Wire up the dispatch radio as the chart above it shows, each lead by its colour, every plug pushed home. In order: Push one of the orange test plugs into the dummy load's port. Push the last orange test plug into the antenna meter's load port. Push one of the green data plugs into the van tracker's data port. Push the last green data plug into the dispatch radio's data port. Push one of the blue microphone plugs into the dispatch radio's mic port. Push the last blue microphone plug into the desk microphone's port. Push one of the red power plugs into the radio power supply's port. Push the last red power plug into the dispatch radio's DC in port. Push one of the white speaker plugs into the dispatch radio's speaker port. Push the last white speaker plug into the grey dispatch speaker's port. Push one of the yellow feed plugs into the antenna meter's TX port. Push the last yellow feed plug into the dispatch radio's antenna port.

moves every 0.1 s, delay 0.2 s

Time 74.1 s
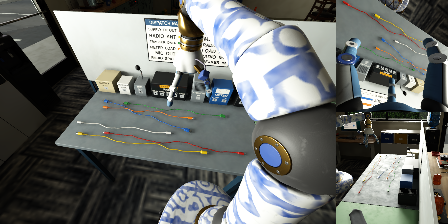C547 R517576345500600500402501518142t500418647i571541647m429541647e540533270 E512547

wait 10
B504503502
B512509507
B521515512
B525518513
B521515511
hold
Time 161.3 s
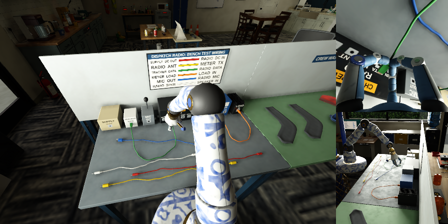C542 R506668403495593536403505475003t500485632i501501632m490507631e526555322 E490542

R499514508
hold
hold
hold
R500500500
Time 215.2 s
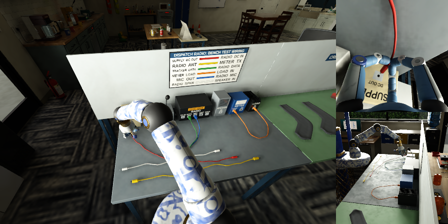C542 R439676392495595530402501479002t500487634i503503634m491506632e494574325 E490542

R500499500
R500497503499499500500
R500495506497498500500
hold
R500499502
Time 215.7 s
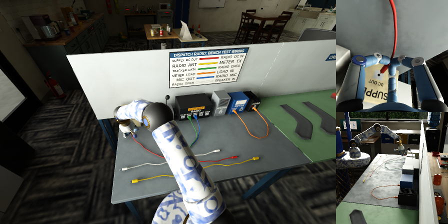C542 R439675393494595529402501478002t500487634i503503634m491506632e494574326 E490542

R500499500
hold
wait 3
R501499502499500499500
R501499503498499499500
R499500504
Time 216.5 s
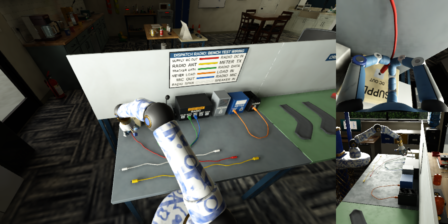C542 R439675394494596527403500477002t500487634i503503634m491506632e495576327 E490542

R499502504
R498502504
R499501505
R499500505
R499498504t500506496
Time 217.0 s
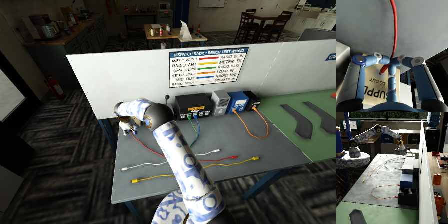C542 R438675395495597526403501476002t500487634i503503634m491506632e495578329 E490542

R500497503501500500500t500507496i491494493m505496496
R500495503t500508495i490493492m506495495
R501494504501500500500t500509494i489493490m508495494
R500494504501500500500t500510493i488492489m509494493
R501495504t500511493i487491488m510494492
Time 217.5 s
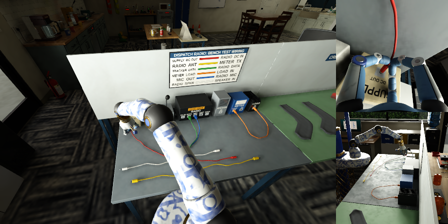C542 R438675397495596526403501476002t500487634i503503634m491506632e494579329 E490542

R500496503501500500500
hold
hold
hold
R501500504502500501500t500513491i484490485m513492489
